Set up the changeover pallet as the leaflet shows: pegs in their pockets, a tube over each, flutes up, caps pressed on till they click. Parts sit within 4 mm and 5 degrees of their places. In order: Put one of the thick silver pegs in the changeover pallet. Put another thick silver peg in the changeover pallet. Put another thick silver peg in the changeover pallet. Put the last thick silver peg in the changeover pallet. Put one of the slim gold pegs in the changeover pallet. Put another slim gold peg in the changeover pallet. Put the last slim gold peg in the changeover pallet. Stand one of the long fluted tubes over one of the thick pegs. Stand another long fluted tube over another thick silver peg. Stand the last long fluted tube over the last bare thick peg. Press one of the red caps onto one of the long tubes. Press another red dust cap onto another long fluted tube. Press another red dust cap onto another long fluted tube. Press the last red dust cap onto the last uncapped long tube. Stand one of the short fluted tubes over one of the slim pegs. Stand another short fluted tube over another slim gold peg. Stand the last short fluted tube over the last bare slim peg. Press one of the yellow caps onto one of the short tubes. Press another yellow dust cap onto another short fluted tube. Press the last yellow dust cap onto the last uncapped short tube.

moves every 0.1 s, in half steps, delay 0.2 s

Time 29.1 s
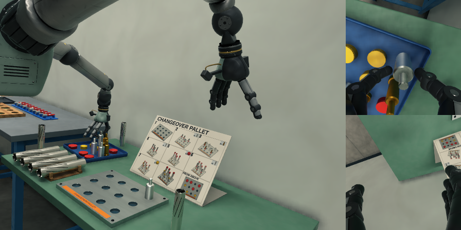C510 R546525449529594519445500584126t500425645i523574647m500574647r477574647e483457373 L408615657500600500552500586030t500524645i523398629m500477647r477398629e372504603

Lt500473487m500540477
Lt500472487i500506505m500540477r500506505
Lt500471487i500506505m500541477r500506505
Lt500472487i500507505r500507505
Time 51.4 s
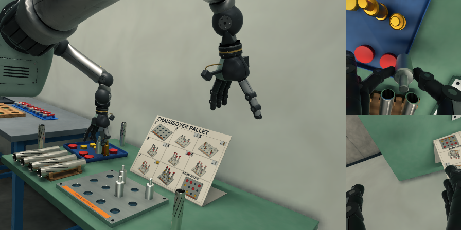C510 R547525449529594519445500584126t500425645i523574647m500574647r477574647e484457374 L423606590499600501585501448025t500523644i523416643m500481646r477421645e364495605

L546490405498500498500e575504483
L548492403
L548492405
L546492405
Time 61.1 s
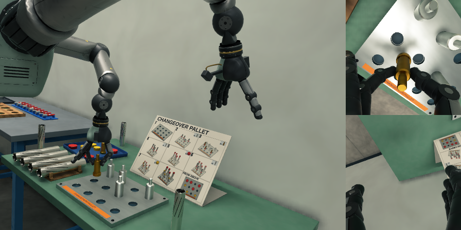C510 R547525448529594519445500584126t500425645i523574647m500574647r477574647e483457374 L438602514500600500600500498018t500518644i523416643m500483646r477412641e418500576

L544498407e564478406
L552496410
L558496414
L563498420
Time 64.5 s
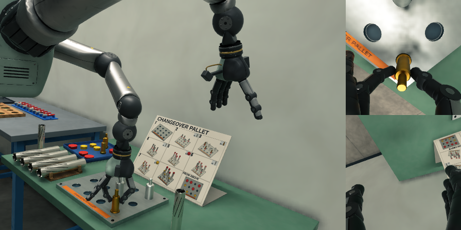C510 R547525448529594519445500584126t500425645i523574647m500574647r477574647e484457374 L465614474496600500600504498024t500521644i523416643m500480646r477415642e437508531

L481444551t500505500i500489491m500496500
L477448574m500499500r500495496
L472456586i500496497r500496497
L470460594i500497497r500496497e474446586
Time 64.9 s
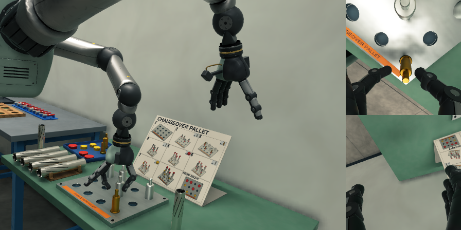C510 R547525448529594519445500584126t500425645i523574647m500574647r477574647e484457374 L462603482497600500600503498038t500529645i523404635m500473647r477404635e435501544

L468466596500500500500e469438580
L468472596i500496497r500496496
L468480596
L467490602i500496497r500496496
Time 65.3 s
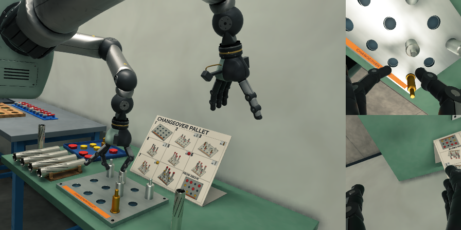C510 R547525449529594519445500584126t500425645i523574647m500574647r477574647e483457374 L456595502497600500600503498038t500529645i523405635m500473647r477401633e428490563

L468494600i500496497r500496496
L468498600500500500500i500496496r500496496
L468498600
L467498600i500496496
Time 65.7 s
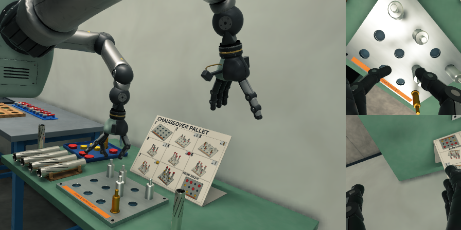C510 R547525449529594519445500584126t500425645i523574647m500574647r477574647e483457374 L450593524497600500600503498038t500529645i523401632m500473647r477402633e415487580

L466498598i500496496
L467498600i500496496r500496496
L467500602
L467500602
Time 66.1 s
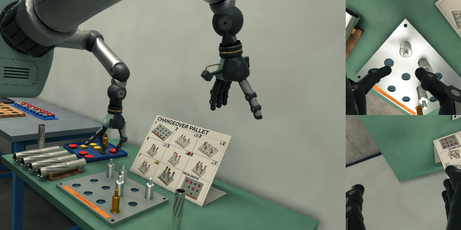C510 R547525448529594519445500584126t500425645i523574647m500574647r477574647e483457374 L443593546498600500600502498038t500529645i523401633m500473647r477402633e398485593

L467500600
L467498602502500498500i500496496r500496496
L466498598
L466498598
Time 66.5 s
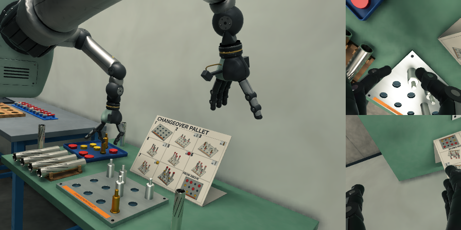C510 R547525449529594519445500584126t500425645i523574647m500574647r477574647e483457374 L437593569498600499600502498038t500529645i523402633m500473647r477402634e381484601

L467498600500500500500
L467498600i500496496
L468498598r500496496e462492506
L468498598e470496504
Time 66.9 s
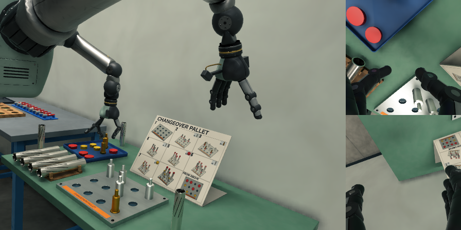C510 R547525449529594519445500584126t500425645i523574647m500574647r477574647e483457374 L430593591499600499600501497038t500529645i523402633m500473647r477403634e367484605

L468500598e464514506
L470508590i500496496
L471516582r500496497
L483524549
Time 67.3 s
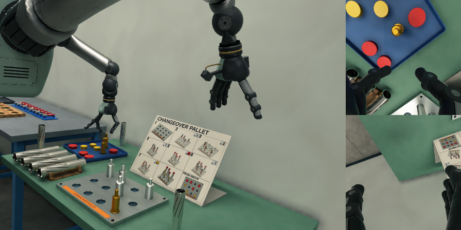C510 R547525449529594519445500584126t500425645i523574647m500574647r477574647e483457374 L424593613499600499600501498038t500529645i523402633m500473647r477403634e360485606

L491530519
L498520502i500496496r500496496
hold
Lr500496497
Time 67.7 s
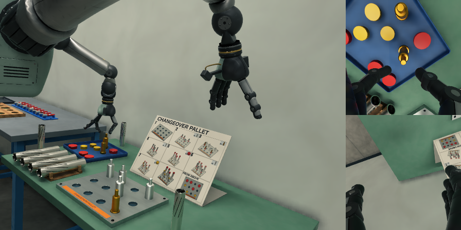C510 R546525449529594519445500584126t500425645i523574647m500574647r477574647e483457374 L420599622499600499600501498038t500529645i523402634m500473647r477401632e361488606

L498498498500500498500r500498498
Li500496497r500496497
Lr500498498
Lr500499499
